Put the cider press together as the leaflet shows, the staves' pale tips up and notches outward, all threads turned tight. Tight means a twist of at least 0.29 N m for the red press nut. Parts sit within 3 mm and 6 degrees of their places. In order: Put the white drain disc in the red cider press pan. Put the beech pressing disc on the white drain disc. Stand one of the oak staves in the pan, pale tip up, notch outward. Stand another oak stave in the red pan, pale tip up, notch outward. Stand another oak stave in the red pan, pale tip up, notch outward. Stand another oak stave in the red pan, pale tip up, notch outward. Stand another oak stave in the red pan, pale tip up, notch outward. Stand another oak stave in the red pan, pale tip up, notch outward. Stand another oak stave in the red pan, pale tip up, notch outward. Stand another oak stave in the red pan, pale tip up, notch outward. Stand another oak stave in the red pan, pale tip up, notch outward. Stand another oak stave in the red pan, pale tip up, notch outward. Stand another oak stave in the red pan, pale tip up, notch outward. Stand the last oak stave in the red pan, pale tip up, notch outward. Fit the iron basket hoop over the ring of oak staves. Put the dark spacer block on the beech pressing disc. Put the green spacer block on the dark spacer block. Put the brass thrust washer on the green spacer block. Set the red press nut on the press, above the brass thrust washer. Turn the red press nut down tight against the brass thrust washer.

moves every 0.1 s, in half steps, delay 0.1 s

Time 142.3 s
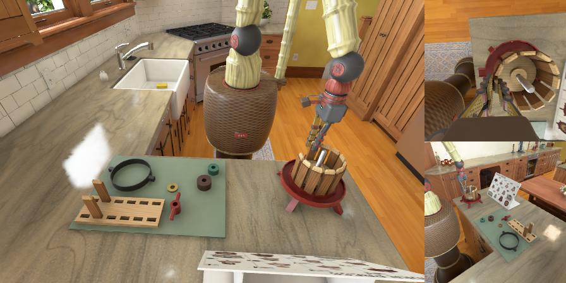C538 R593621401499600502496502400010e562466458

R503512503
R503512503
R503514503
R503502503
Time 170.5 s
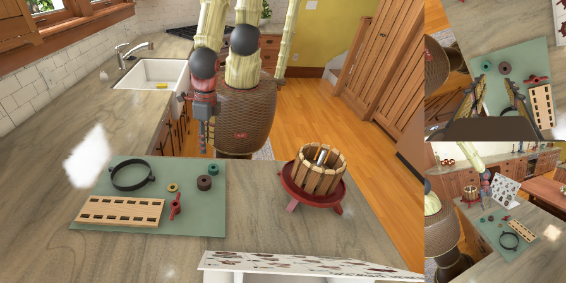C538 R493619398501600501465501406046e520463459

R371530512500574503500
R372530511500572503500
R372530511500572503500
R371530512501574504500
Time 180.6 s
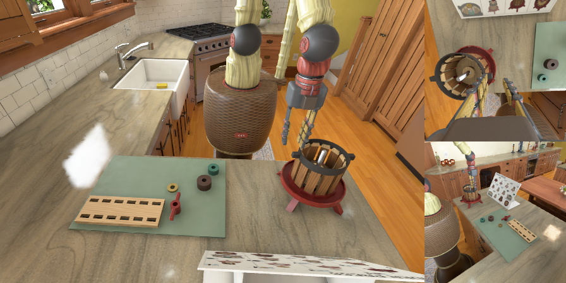C538 R562603385502600500400502505039e545458463

R390570504500500503500
R389576506
R388576509
R388576511499500506500
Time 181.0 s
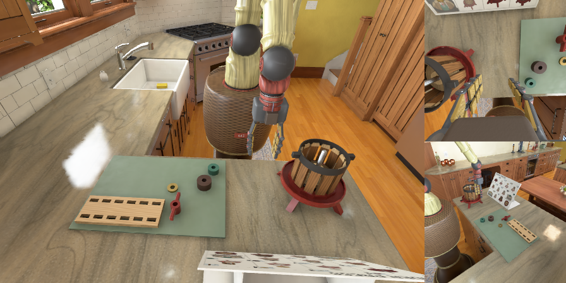C538 R540616385503600500400503505070e538462457

R388578511
R388578509
R388578509
R393574508
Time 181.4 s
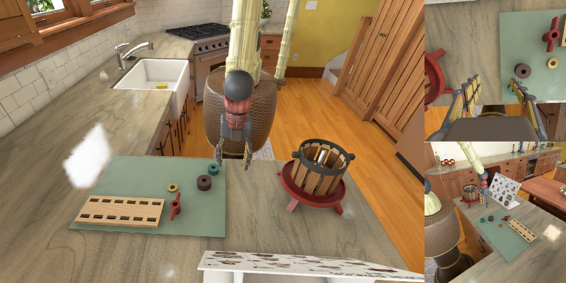C538 R517631387502600500400502505074e528470446

R400570507
R418558507
R441542507
R468526505
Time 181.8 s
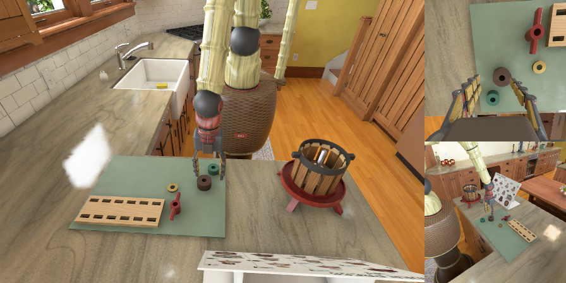C538 R498644387502600500400502505074e515479438

R487510503
R501504504500500503500
R503500503
hold
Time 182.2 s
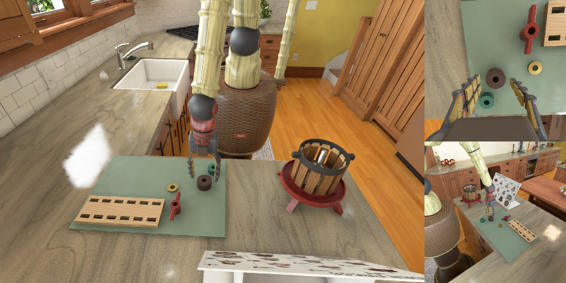C538 R495646388500600500400500505074e512482437

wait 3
R501500502
hold
hold
R501504504
R501518504
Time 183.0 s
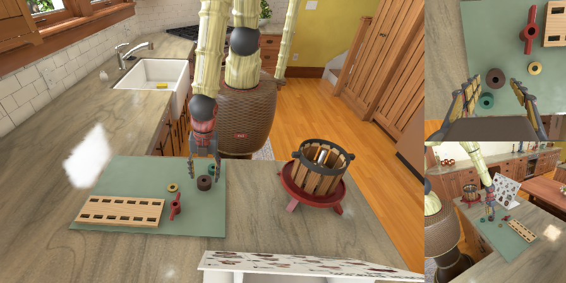C538 R495646387500600500400500505074e512482437

R501534504
R501542502
R501536502500500500469
R503522503
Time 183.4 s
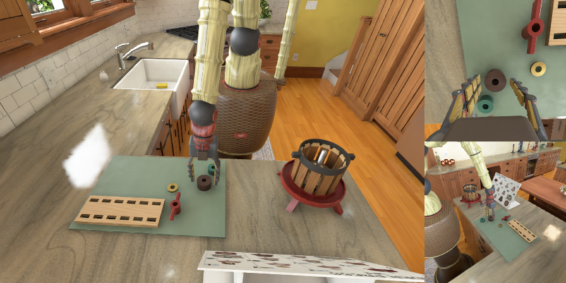C538 R495652388500600500400500505074e511486433

R503508503498500501500
hold
R503498503
hold
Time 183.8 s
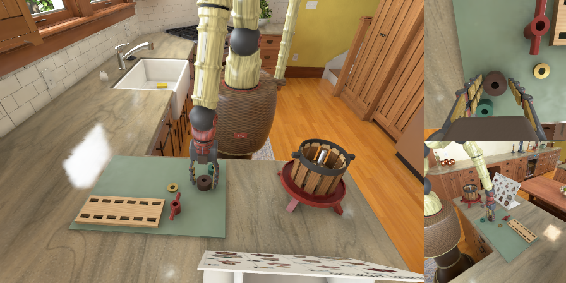C538 R495655387500600500400500505061e511488432

hold
hold
R503496503
R503476503
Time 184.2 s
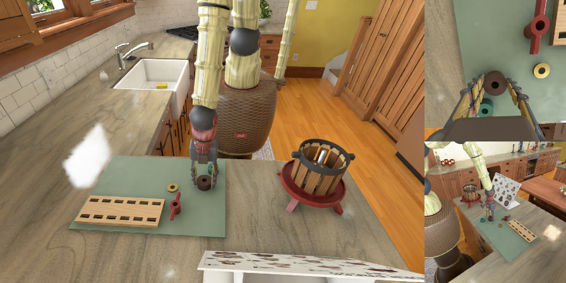C538 R495655388500600500400500505054e511488432

R507450502
R523418502
R540398501
R564392499
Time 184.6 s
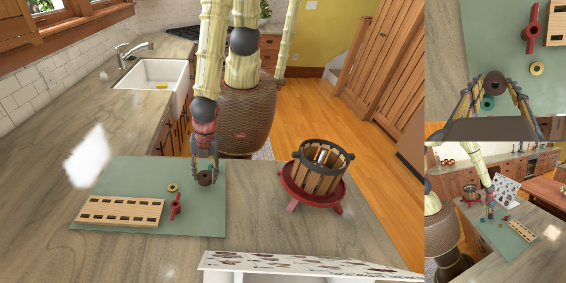C538 R496646388500600500400500505053e514481437

R587398499
R603410496
R613422496
R621434497
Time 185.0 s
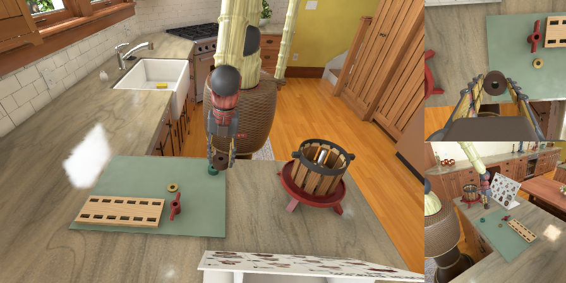C538 R512625387499600499400499505053e526467450

R628440496
R631444496
R631446496502500496500
R631448496
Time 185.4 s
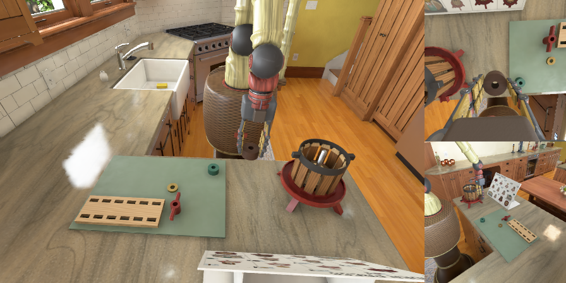C538 R536612386498600499400498505053e537461459

R631448496
R632448498
R632448498
R632454498
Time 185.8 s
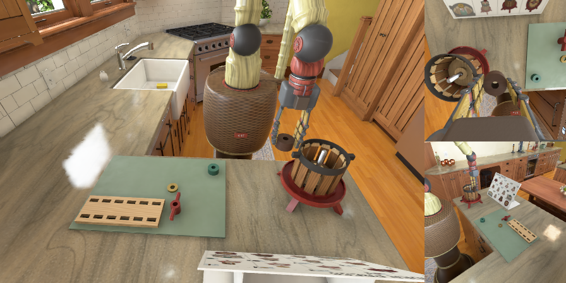C538 R562601385499600500400499505053e545458464

R630466498
R611500497
R584534499502500499500
R548552502
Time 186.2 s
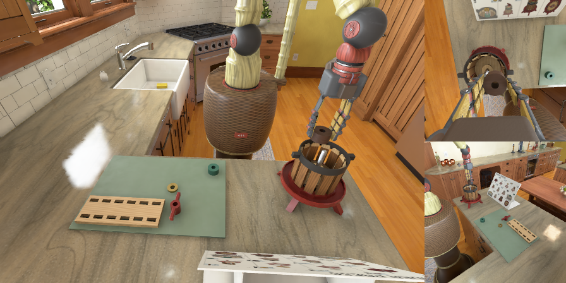C538 R586594383499600500400499505053e553458463

R521550501
R505532503
hold
hold
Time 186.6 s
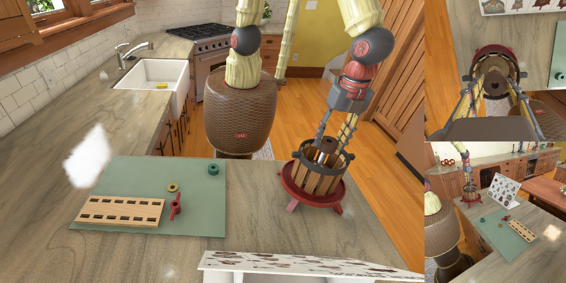C538 R592603383499600501400499505053e558462457

R504502505500500500500
hold
hold
R503506503
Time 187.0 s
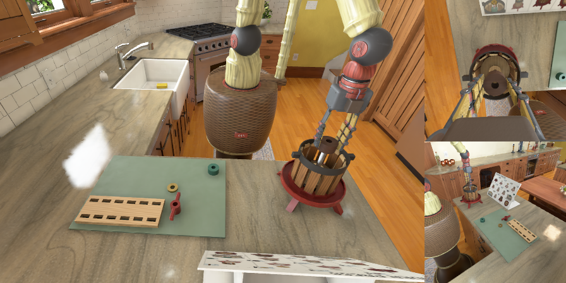C538 R592603383500600501400500505053e558462457

R503512503
R503518503
R503522503
R503528503
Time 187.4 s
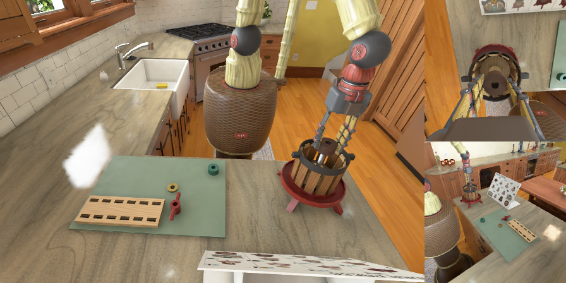C538 R592605383500600501400500505053e558463456

R503538503
R503556503
R503570503
R502566506
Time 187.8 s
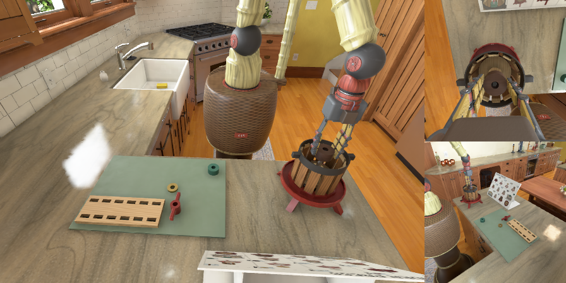C538 R592613383500600501400500505053e560466452

R503552503
R503534503
R504524505
R504512505
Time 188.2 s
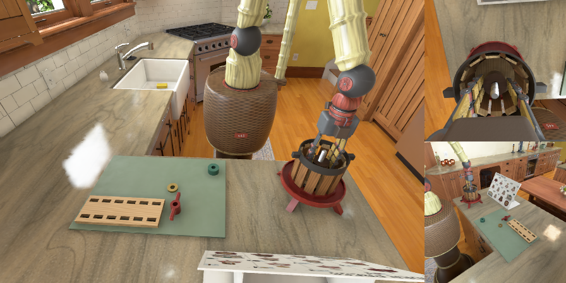C538 R592624383500600501400500505053e563472446

R503504503
hold
hold
R503502503500500500511
hold
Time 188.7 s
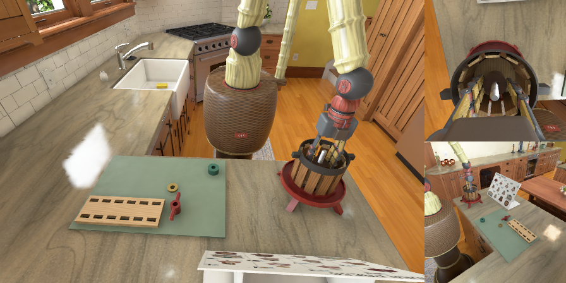C538 R592626383500600501400500505053e564472446

hold
hold
hold
hold
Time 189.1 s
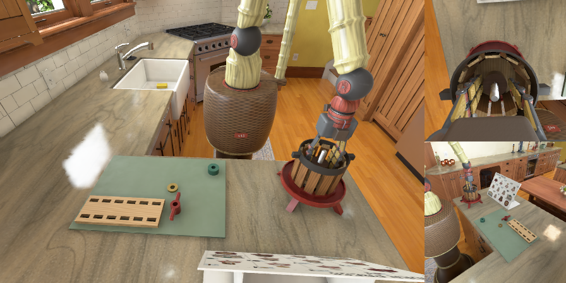C538 R592626383500600501400500505065e564473446

R503488503
R503468503
R503438503
R504410505
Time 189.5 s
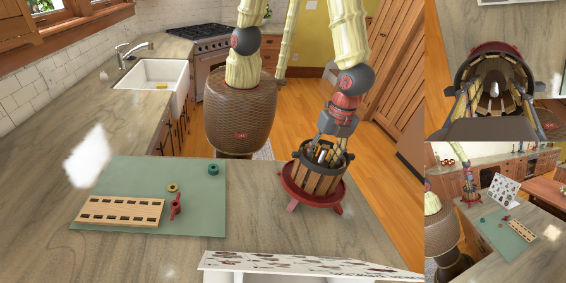C538 R592621383500600501400500505065e563471447

R494398505
R473404511
R441434520
R408468526
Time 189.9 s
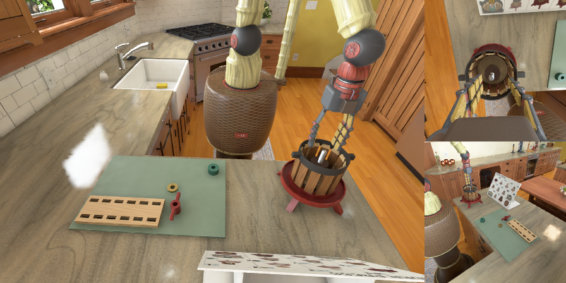C538 R588602385500600500400500505065e556462458

R384502532
R377522533
R378530535
R377532536
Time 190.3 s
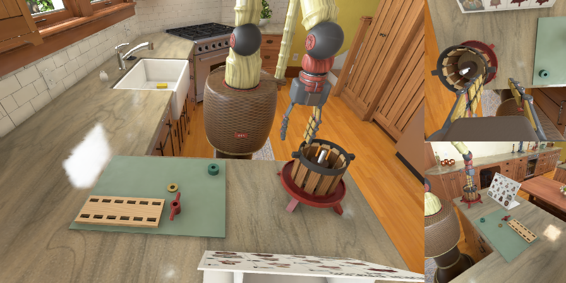C538 R565603390501600501400501505065e546458466

R375532537
R377534536498500504500
R378538535
R378542535
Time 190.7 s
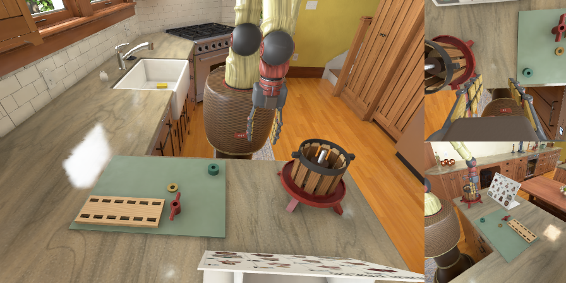C538 R540609397501600500400501505065e538457469

R380550533
R386562534
R399578531
R413594527
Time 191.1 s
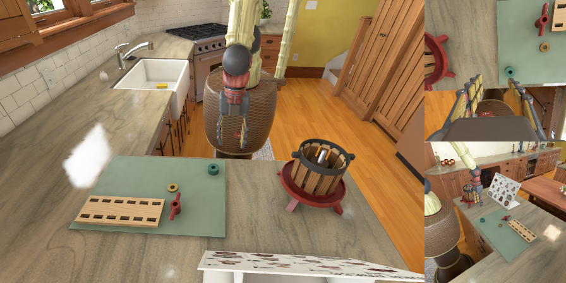C538 R516620403501600500400501505065e530460465

R434604520
R459608516
R480596511
R494574508
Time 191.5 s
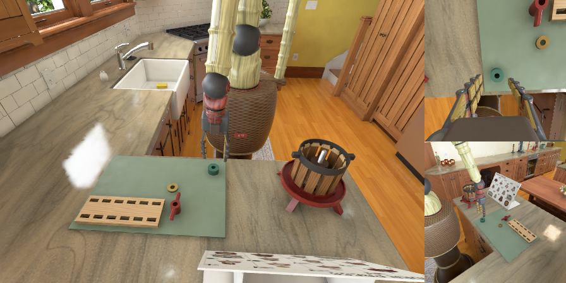C538 R504640406501600501400501505065e519471450

R501544504
R502520506
hold
hold
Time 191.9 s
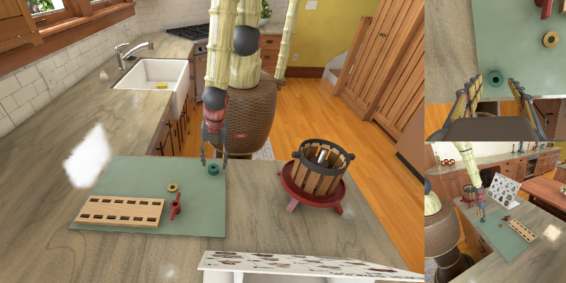C538 R504648406500600500400500505065e516479443

hold
R501518502
R501534502
R501542504
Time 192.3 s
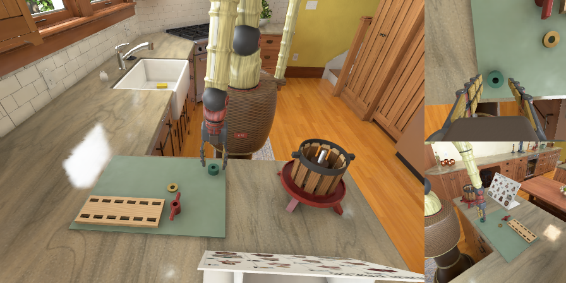C538 R504650406500600500400500505065e516479443

R501534504500500500468
R501520504
hold
hold
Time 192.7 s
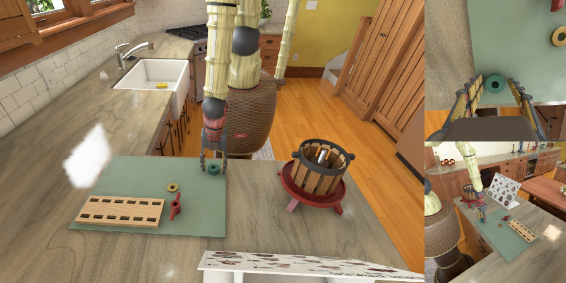C538 R503656406500600501400500505065e514485438

hold
hold
hold
hold
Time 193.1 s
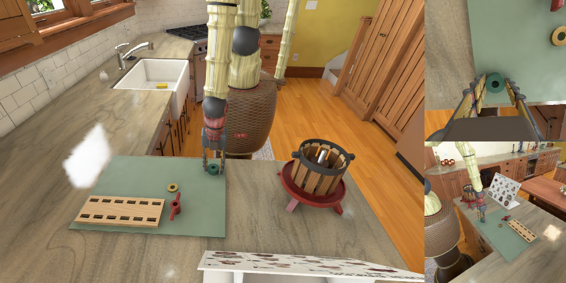C538 R503656406500600500400500505044e514485438

hold
hold
R501498502
R504478502
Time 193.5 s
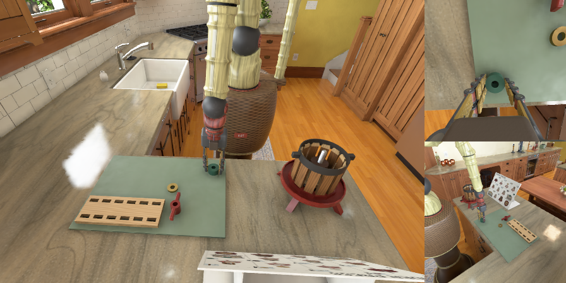C538 R503656406500600500400500505043e514485438

R507452502
R519422498
R536402494
R558396486
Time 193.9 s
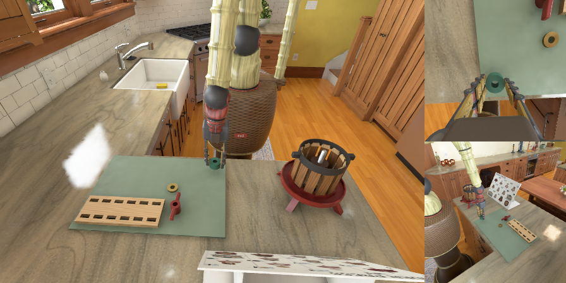C538 R505644406500600500400500505043e517478444

R576400482
R592410477
R603420475
R612430473
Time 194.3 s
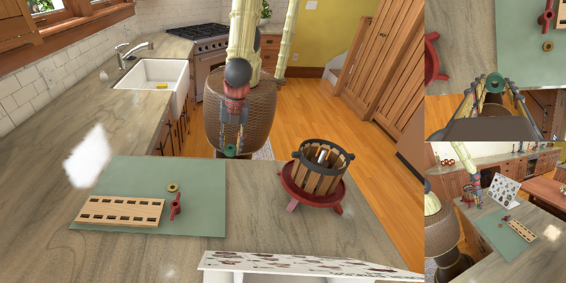C538 R521625402499600500400499505043e529465458

R618438474
R619442472
R622444473
R624446471
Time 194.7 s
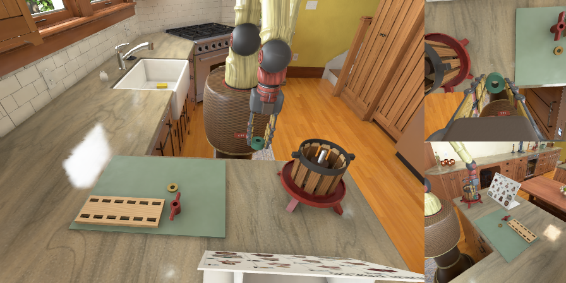C538 R544612396498600500400498505043e538459465

R624448471
R622448473
R622448473
R622454473
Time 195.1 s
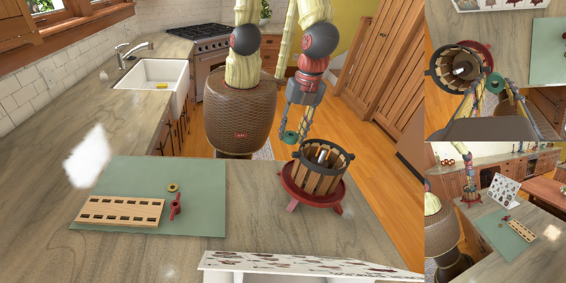C538 R567601390498600500400498505043e546457467

R622468473
R602502479
R575534485
R542552491
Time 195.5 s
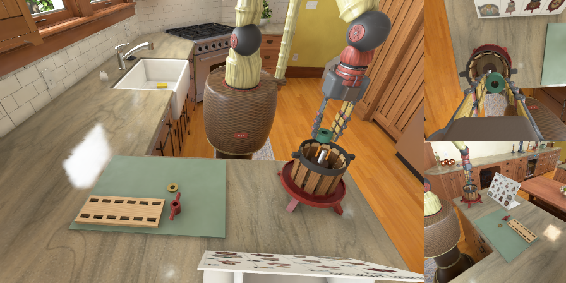C538 R589597384498600500400498505043e554458463

R519548498
R505532503
hold
hold
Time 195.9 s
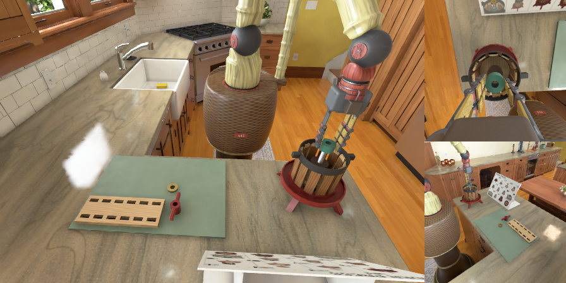C538 R592604383500600500400500505043e558462457

hold
hold
hold
R504502502
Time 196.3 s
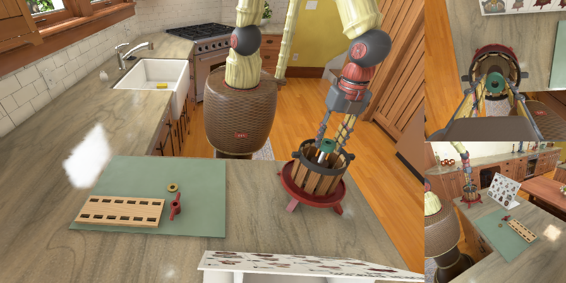C538 R592604383500600500400500505043e558462457

hold
hold
hold
R504506505
R502512506
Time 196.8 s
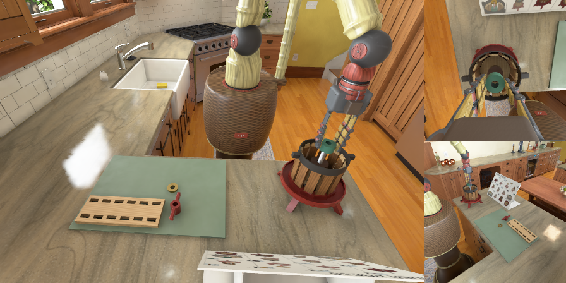C538 R592605383500600500400500505043e558463457

R501518504
R501522504499500498500
R503530503
R503538503
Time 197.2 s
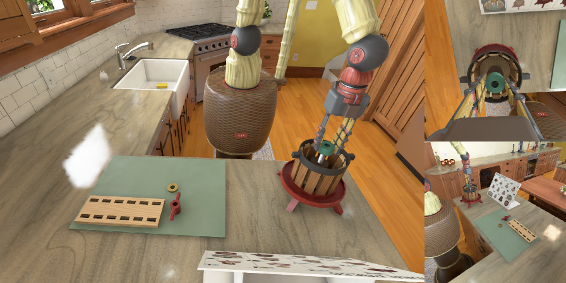C538 R592608384500600500400500505043e559464455

R503546503
R503548503
R504538505
R504524505
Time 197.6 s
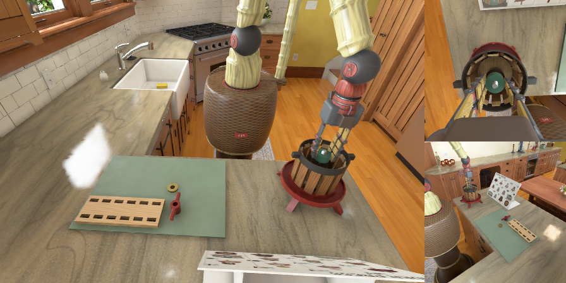C538 R592616384500600500400500505043e561467451

hold
R501504504
hold
hold
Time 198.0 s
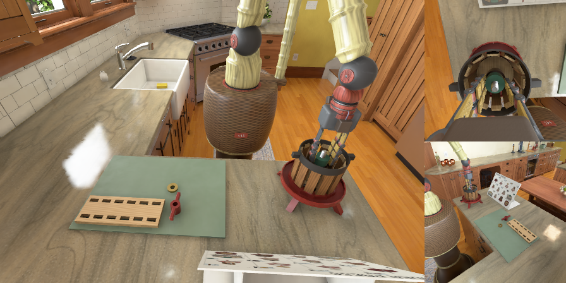C538 R592619384500600500400500505043e562469450

R503502503501500502511
hold
hold
hold
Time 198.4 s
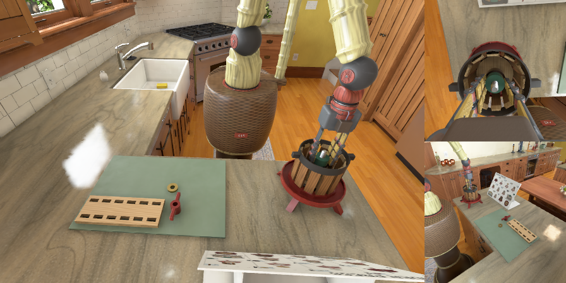C538 R592619384500600500400500505043e562469449

hold
hold
R504498502
R504478502
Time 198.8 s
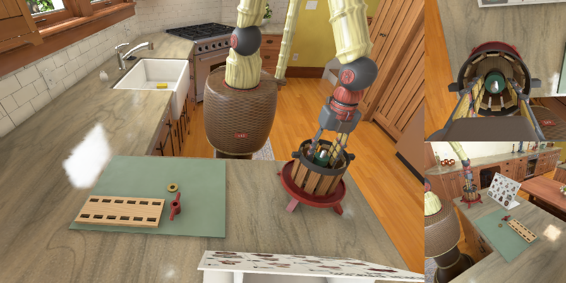C538 R592619384500600501400500505055e562469449

R503452503
R503418503
R499402506
R483404504
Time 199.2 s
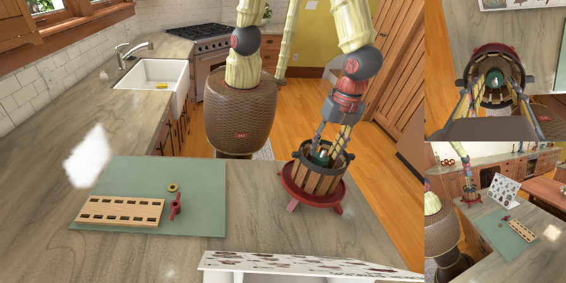C538 R592610384500600500400500505055e559465454

R458426503500500500503
R420466500
R392504500
R378534502
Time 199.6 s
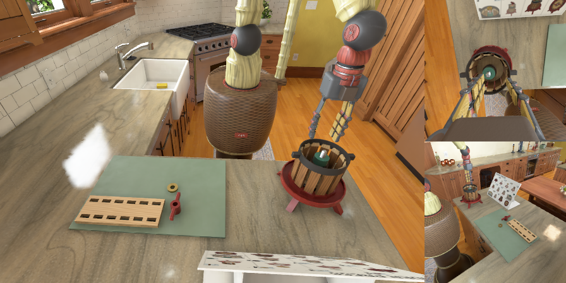C538 R583595384501600499400501504055e551458464

R378546502
R376550503
R376550503
R376552506
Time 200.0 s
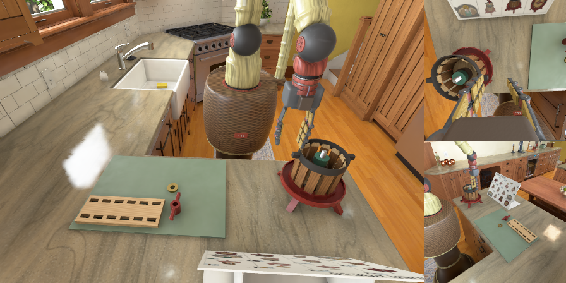C538 R558603383502600500400502504058e543459462

R376552503
R376552503
R375550501
R376550503
